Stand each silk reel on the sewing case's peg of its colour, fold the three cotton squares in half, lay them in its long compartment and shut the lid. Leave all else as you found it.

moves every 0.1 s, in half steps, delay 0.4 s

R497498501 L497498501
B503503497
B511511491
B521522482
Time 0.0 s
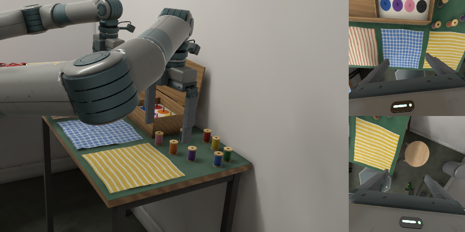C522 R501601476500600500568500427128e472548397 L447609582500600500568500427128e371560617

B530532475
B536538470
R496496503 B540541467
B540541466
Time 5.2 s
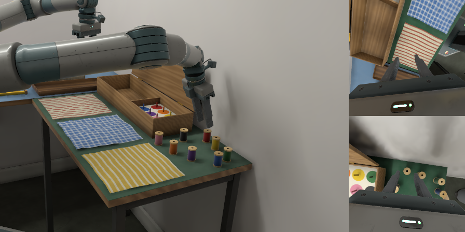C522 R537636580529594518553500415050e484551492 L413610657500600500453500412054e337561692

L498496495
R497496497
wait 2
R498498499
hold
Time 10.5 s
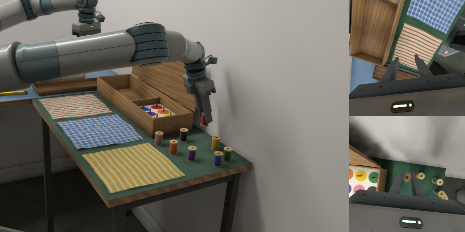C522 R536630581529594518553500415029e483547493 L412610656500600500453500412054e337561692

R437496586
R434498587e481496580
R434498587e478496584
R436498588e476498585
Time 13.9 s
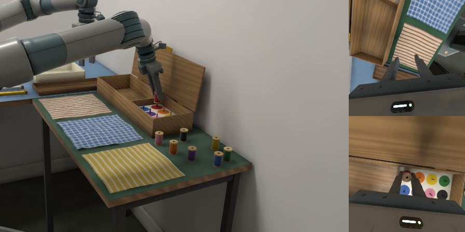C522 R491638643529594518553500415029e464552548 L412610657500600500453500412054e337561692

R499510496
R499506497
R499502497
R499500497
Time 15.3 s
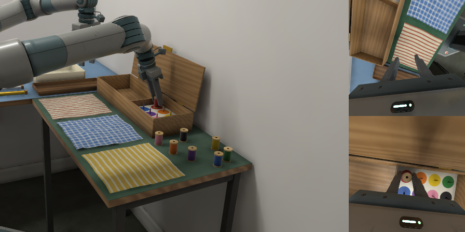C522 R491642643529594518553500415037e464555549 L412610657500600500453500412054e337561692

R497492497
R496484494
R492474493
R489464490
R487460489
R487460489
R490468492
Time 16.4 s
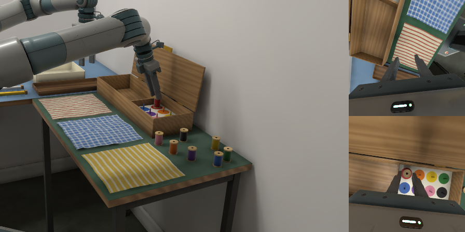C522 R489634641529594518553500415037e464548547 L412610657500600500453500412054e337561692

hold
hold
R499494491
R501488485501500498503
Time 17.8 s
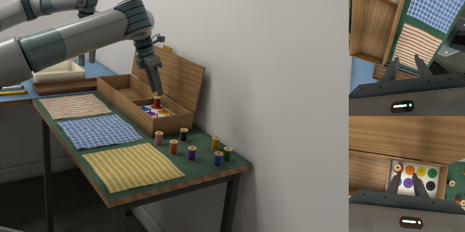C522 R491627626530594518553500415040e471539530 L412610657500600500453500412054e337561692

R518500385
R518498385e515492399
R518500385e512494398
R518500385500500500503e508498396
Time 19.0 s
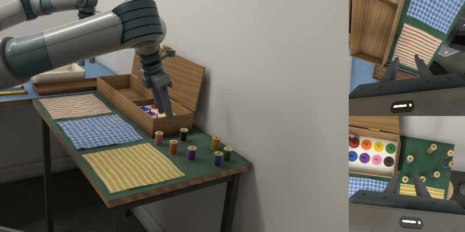C522 R501628567529594519553500415046e478536471 L412610656500600500453500412054e337561692

R516542474e511550483
R517550489
R515554499
R515554505
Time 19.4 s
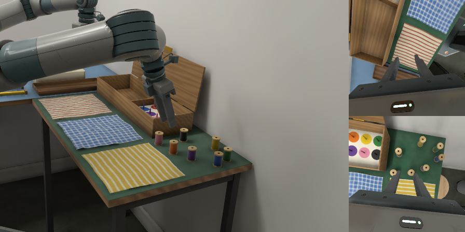C522 R504630554529594519553500415046e478542459 L412610656500600500453500412054e337561692

R512550507
R510544508
R509532505
R505522504
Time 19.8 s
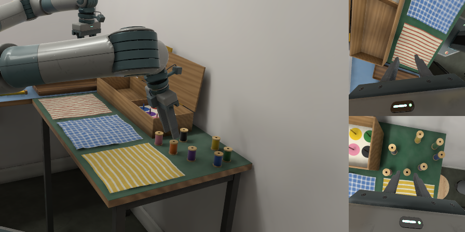C522 R507639552529594518553500415046e480549459 L412610656500600500453500412054e337561692

hold
hold
R498500499
R498498499500500500497
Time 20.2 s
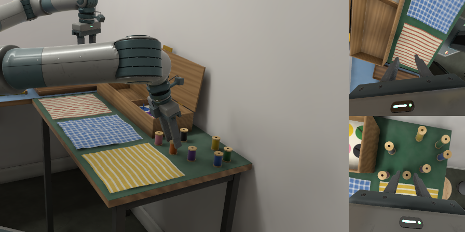C522 R509647553529594518553500415046e481553462 L412610656500600500453500412054e337561692

hold
hold
R498498499500500500497
hold
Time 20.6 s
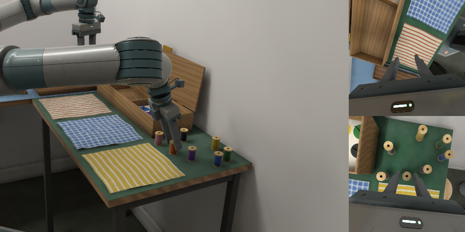C522 R510648553529594518553500415046e482553462 L412610656500600500453500412054e337561692

R498498499500500500497
hold
R498498499500500500497
hold
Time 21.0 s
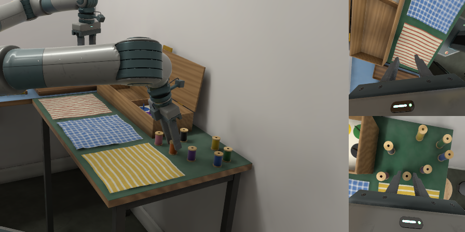C522 R510648553529594518553500415040e482553462 L412610656500600500453500412054e337561692

R498498499500500500497
hold
R498498499500500500497
hold
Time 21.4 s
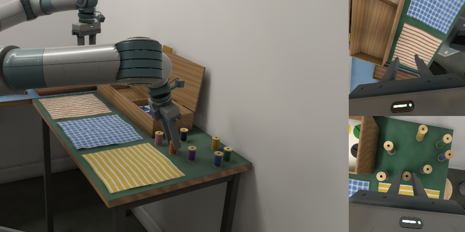C522 R509648553529594518553500415034e482553462 L412610656500600500453500412054e337561692

R501498498500500500497
hold
hold
R498498499
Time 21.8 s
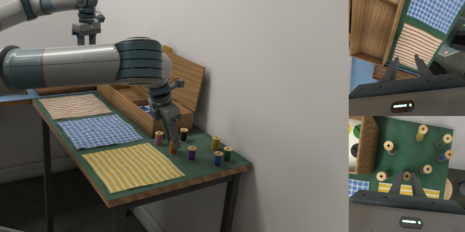C522 R509648553529594518553500415029e482553462 L412610656500600500453500412054e337561692

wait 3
R498492499
R498482499
R498468499
R498456499e494476498
R498440499e492468499
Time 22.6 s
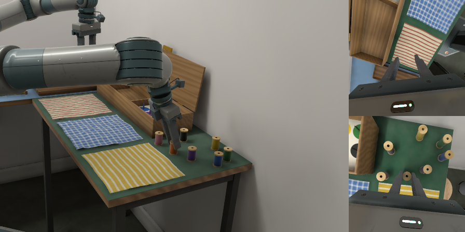C522 R510648553529594518553500415029e482553462 L412610656500600500453500412054e337561692

R498428499e490464498
R497420501e489464496
R496420505e489464500
R494426521
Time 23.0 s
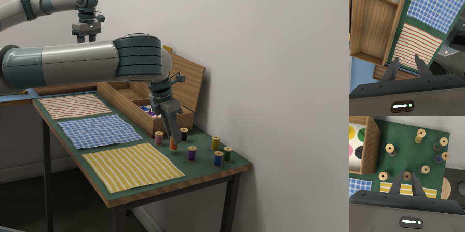C522 R510641553529594518553500415029e480549461 L412610656500600500453500412054e337561692

R493438542
R490460569
R485480588
R483492600
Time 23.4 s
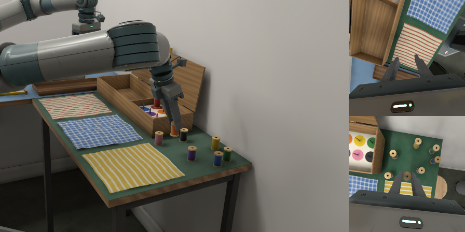C522 R509627555529594518553500415029e478542460 L412610656500600500453500412054e337561692

R483496606e507488611
R483498606
R482498608
R481498606
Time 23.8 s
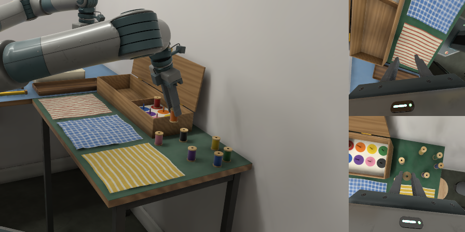C522 R507622569529594518553500415029e480539474 L412610656500600500453500412054e337561692

R483498606
R483498606
R483498606e483510613
R481498604
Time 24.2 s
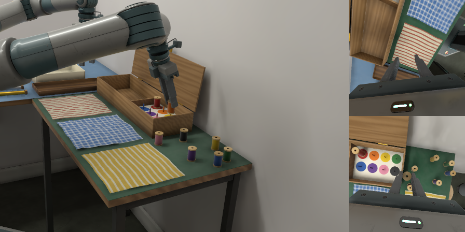C522 R504622589529594518553500415029e480538494 L412610657500600500453500412054e337561692

R485496601
R484498592
R488500581
R489500566
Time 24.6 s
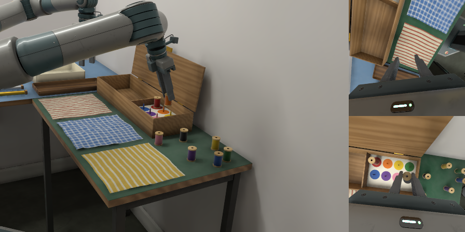C522 R502622608529594517553500415029e477539513 L412610657500600500453500412054e337561692

R491504554
R492514540
R495526526
R498536512
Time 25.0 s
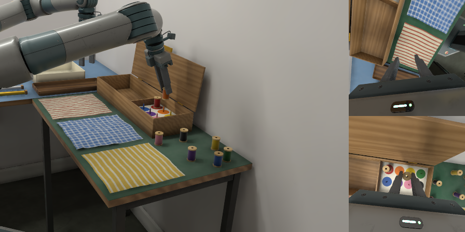C522 R499622624529594517553500415029e473542528 L412610657500600500453500412054e337561692

R499538504
R500532500
R499522497
R499512497
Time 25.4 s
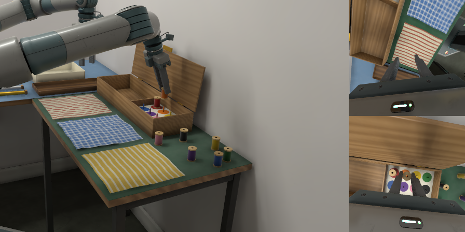C522 R498627630529594518553500415029e471546534 L412610657500600500453500412054e337561692

hold
hold
hold
hold
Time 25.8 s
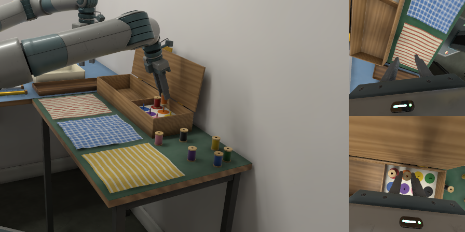C522 R498632631529594518553500415029e471549535 L412610657500600500453500412054e337561692

hold
hold
R499496496
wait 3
R501502498
R501506498
R501510498
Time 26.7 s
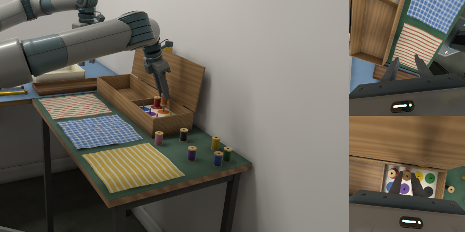C522 R498632630529594518553500415029e471549535 L412610657500600500453500412054e337561692

R501512498
R499514497
R499518497
R499520497
R499520497
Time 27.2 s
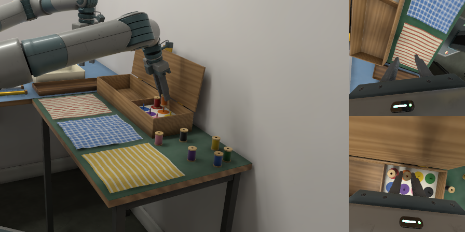C522 R499633630529594518553500415029e472550535 L412610657500600500453500412054e337561692

R499518497
R499514497e497506509
R499510497e497506509
R499506497
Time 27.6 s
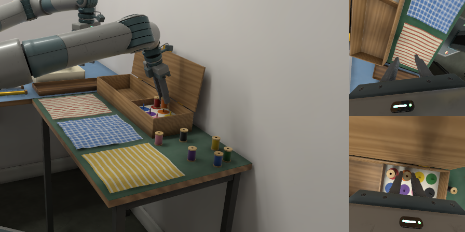C522 R499637631529594518553500415029e472552536 L412610657500600500453500412054e337561692

hold
hold
hold
R499498497500502500508
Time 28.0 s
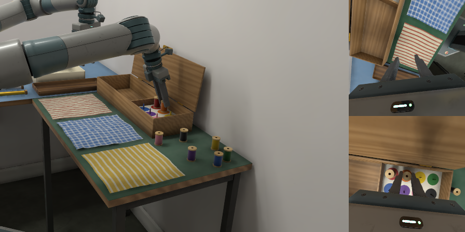C522 R499639631529594518553500415029e472552536 L412610657500600500453500412054e337561692

hold
hold
hold
hold
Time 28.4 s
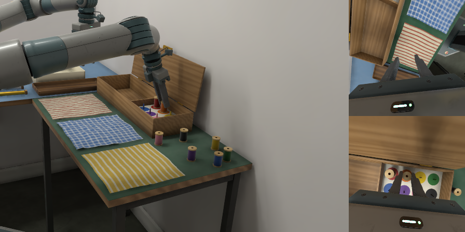C522 R499640631529594518553500415030e472553536 L412610657500600500453500412054e337561692

hold
R499496497
R497490497
R496484494
R492476493
R490470492
R490468492
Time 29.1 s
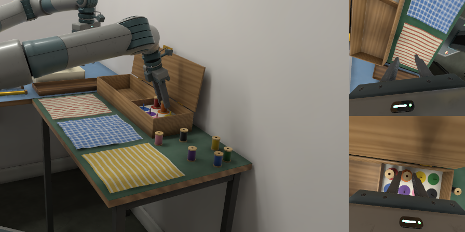C522 R498640631529594518552500415037e471552536 L412610657500600500453500412054e337561692

R492472493
R494478494
R496486494
hold
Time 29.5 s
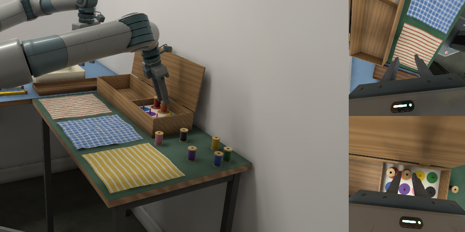C522 R497635630529594518552500415037e471549535 L412610657500600500453500412054e337561692

hold
hold
R502494494
R507488488500500500503
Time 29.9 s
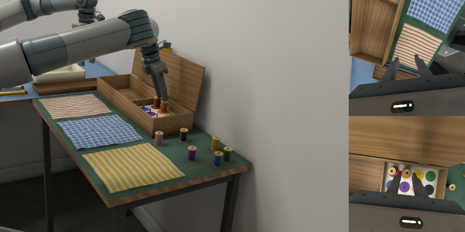C522 R496632629529594518552500415037e471547534 L412610657500600500453500412054e337561692

R512480479
R517474470
R526474458
R536476447
R545486433
R551494423500500500503
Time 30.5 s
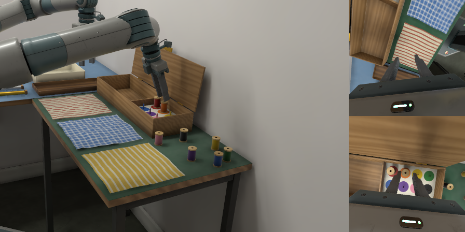C522 R498630627529594518552500415040e472546531 L412610657500600500453500412054e337561692

R559498413
R563500408e524502423
R564500406
R564500406
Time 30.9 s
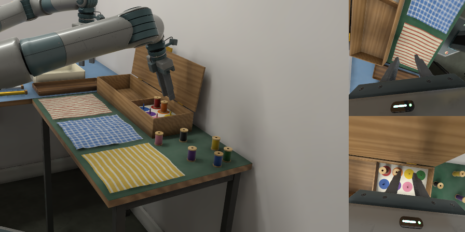C522 R505627617529594518552500415041e476545521 L412610657500600500453500412054e337561692

R564498406
R564500406
R564500406
R563500408500500500503e508512431
